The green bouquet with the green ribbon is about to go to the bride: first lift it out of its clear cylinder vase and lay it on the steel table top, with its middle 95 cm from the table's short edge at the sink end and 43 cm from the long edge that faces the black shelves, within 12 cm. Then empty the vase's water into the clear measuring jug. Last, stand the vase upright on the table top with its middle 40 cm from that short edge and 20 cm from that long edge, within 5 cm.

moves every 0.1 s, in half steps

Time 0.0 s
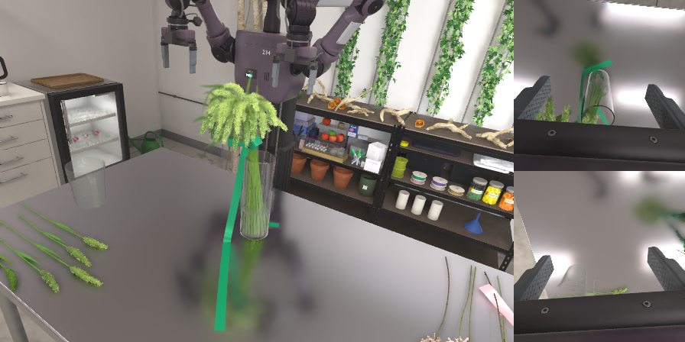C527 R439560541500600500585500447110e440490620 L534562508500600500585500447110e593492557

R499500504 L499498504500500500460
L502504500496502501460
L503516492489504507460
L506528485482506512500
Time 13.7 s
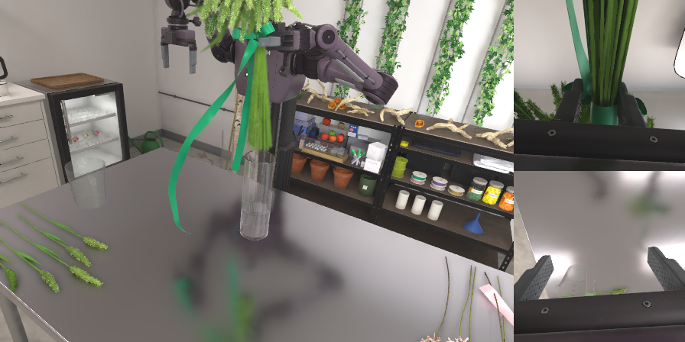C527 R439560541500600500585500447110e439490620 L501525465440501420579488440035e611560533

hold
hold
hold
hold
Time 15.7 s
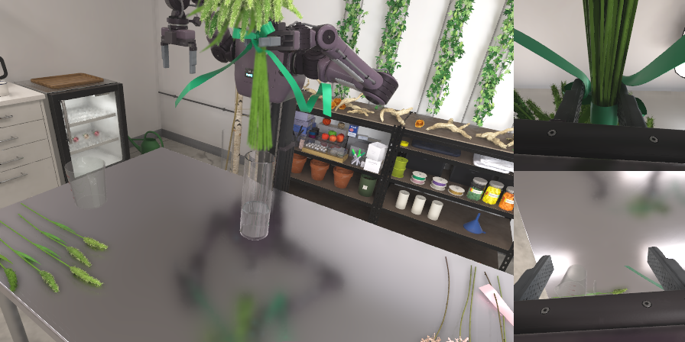C527 R439560541500600500585500447110e439490620 L501525465440501420579489440035e611560533

hold
hold
hold
hold
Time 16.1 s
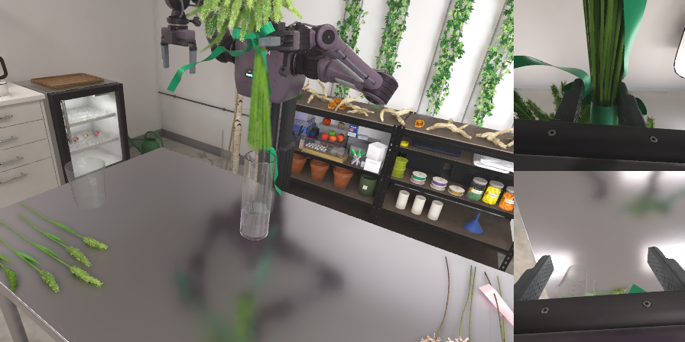C527 R439560541500600500585500447110e439490620 L501525465440501420579488440035e611560533

hold
hold
hold
hold
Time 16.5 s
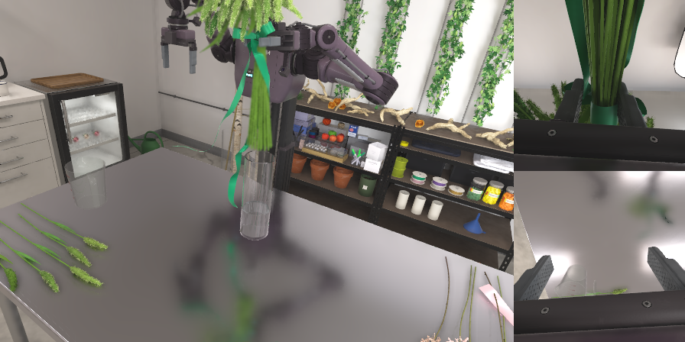C527 R439560541500600500585500447110e439490620 L501525465440501420579488440035e611560533

hold
hold
hold
hold
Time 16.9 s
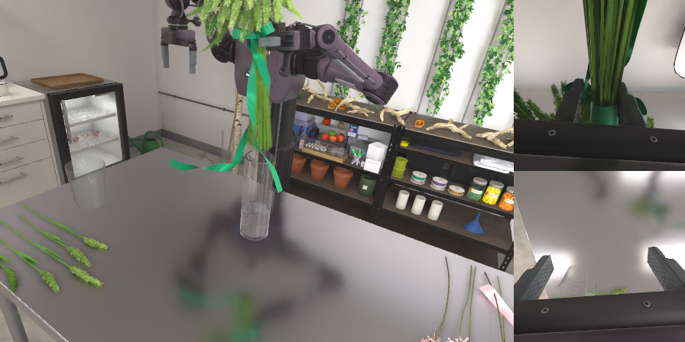C527 R439560541500600500585500447110e439490620 L501525465440501420579488440035e611560533

hold
hold
hold
hold
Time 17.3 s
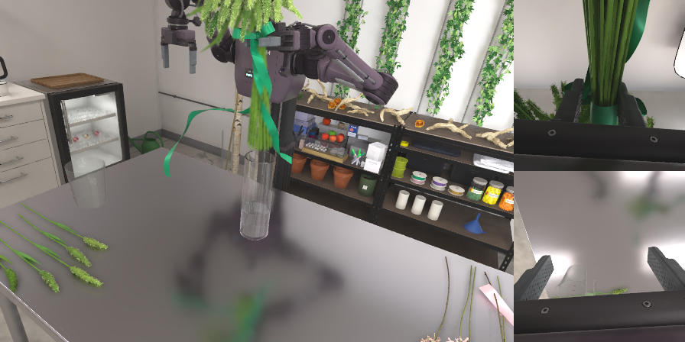C527 R439560541500600500585500447110e439490620 L501525465440501420579489440036e611560533

hold
hold
hold
hold
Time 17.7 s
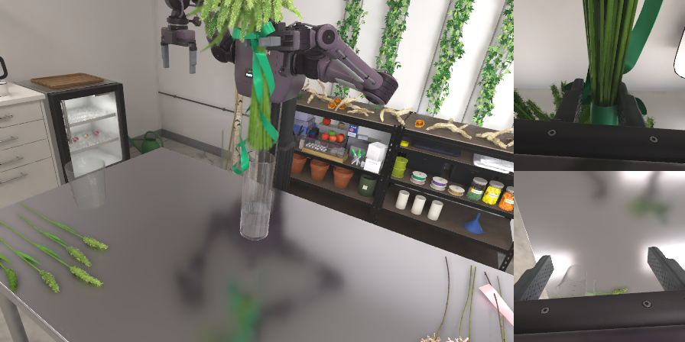C527 R439560541500600500585500447110e439490620 L501525465440501420579489440035e611560533

hold
hold
hold
hold
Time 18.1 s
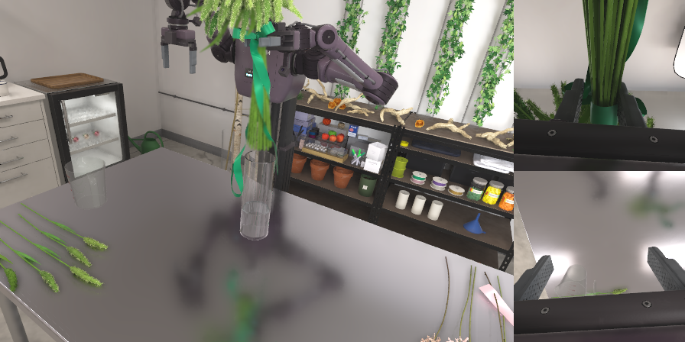C527 R439560541500600500585500447110e439490620 L501525465440501420579489440035e611560533

hold
hold
hold
hold
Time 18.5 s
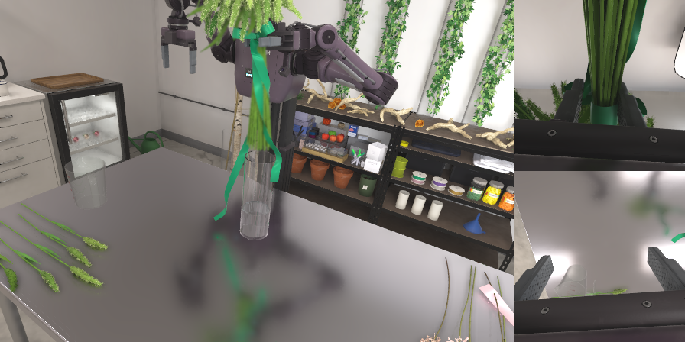C527 R439560541500600500585500447110e439490620 L501525465440501420579489440036e611560533

hold
hold
hold
hold
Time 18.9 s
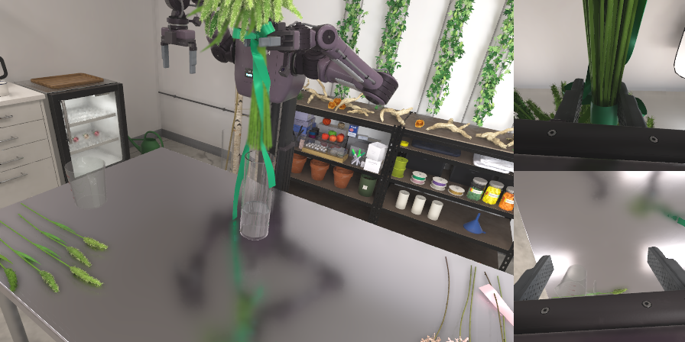C527 R439560541500600500585500447110e439490620 L501525465440501420579488440036e611560533

hold
hold
hold
hold
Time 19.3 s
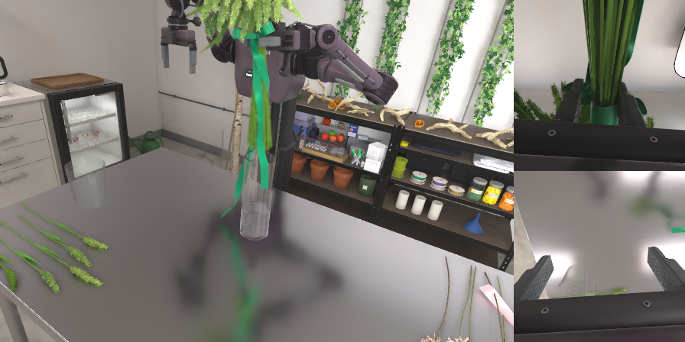C527 R439560541500600500585500447110e439490620 L501525465440501420579489440035e611560533

hold
hold
hold
hold
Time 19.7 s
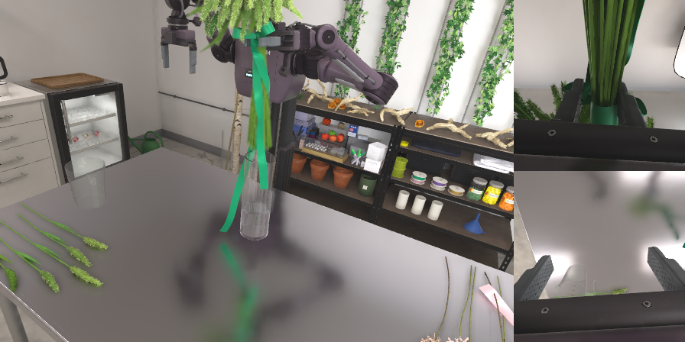C527 R439560541500600500585500447110e439490620 L501525465440501420579489440036e611560533

hold
hold
hold
hold
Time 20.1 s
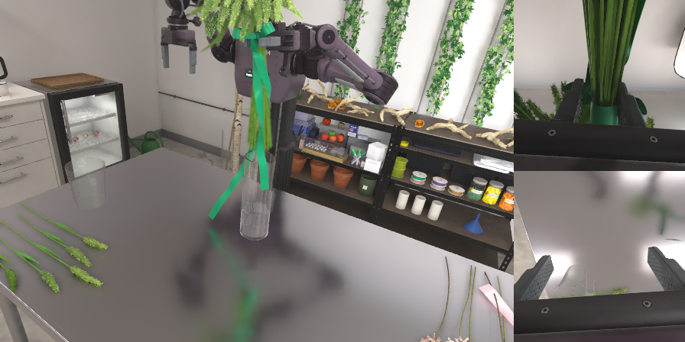C527 R439560541500600500585500447110e439490620 L501525465440501420579489440036e611560533

hold
hold
hold
hold
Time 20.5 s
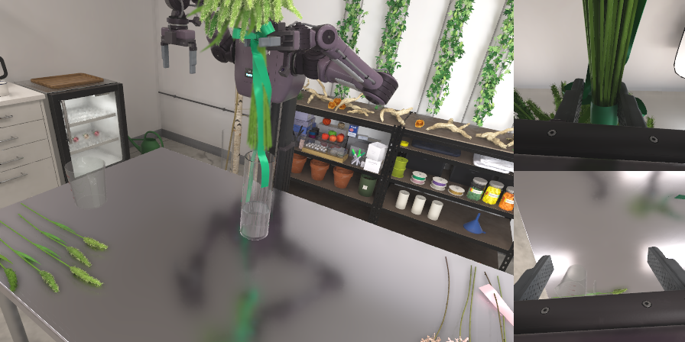C527 R439560541500600500585500447110e439490620 L501525465440501420579489440035e611560533

L501498494499496508500
L502502482500492516500
L504508466499488524500
L508512457498484528500
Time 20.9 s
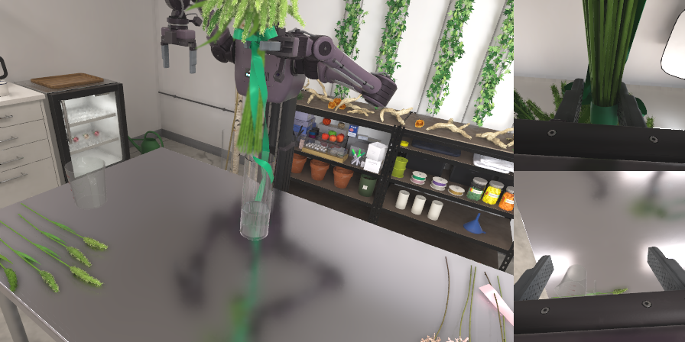C527 R439560541500600500585500447110e439490620 L502527459446493416584499446036e611562533

L515518451502482531500
L519522448504480531500
L523528447504478529500e474526486
L525534447506476529500e470522484
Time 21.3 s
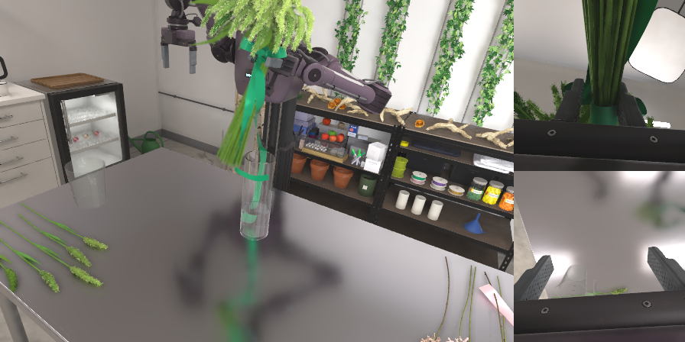C527 R439560541500600500585500447110e439490620 L505532448460486409589519458035e607568532

L531536446508476527500e466524483
L533542446511476526500
L537548448511476526500
L539550451513476524500
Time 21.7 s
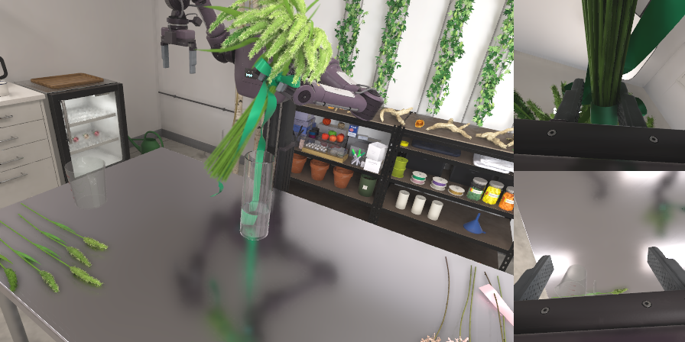C527 R439560541500600500585500447110e439490620 L514544434483489402588542480035e601573529

L541556451515476522500
L545562453515476522500
L546568458517476522500
L547574462517478522500e474522497
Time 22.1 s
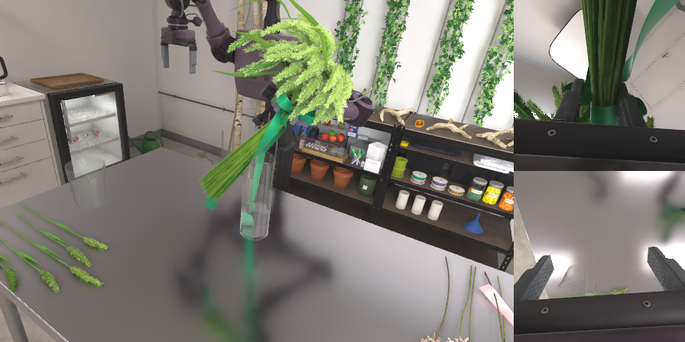C527 R439560541500600500585500447110e439490620 L522557424500499400582557500035e594578528

L547578468517478522500e476522499
L548586472519478521500e476526501
L548590476519480521500
L547594480519480521500
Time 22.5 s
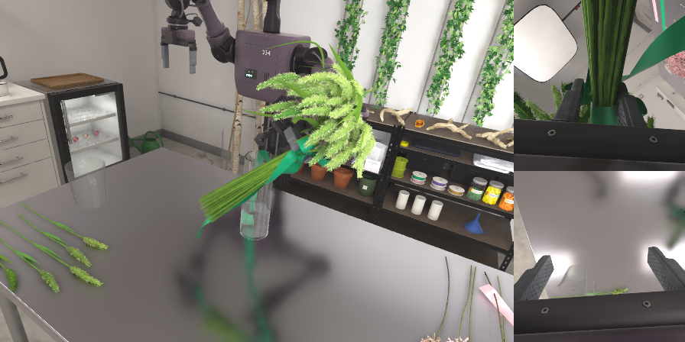C527 R439560541500600500585500447110e439490620 L534579415516518403567570524035e590584529

L546598486521480521500
L541600491521482521500
L539600497523482521500
L534600503524482519500e470528510
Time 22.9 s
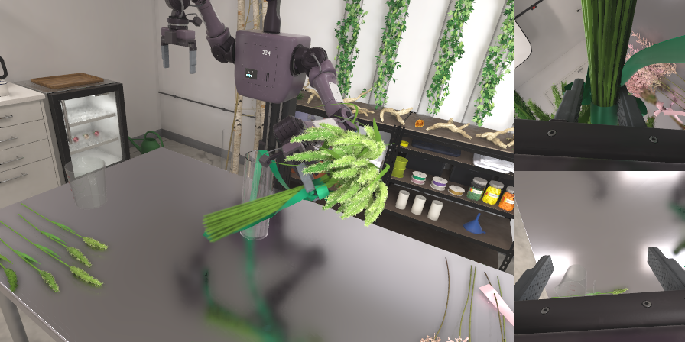C527 R439560541500600500585500447110e439490620 L544602412525539412549573547035e585593532

L529596508524484517500
L525590509526486518500
L521586511528486518500
L517578512528486516500
